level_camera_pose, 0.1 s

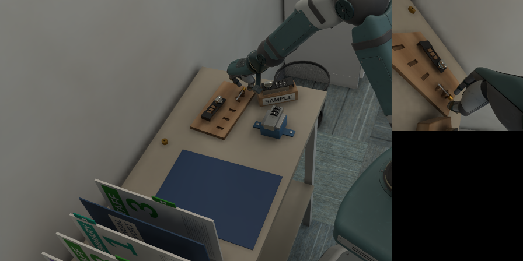R -2 963 1036, 11 97 24, -83 -5 56, 10, tips 15 29 125, 15 65 125, 7 44 74. Base. Camera 1008, -12 74 67, 99 16 0
R499741509511597524417495556010t500500500i500500500m500500500 B500500500

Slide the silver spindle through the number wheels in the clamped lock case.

R499743509511597524417495556002t500506500i500495500
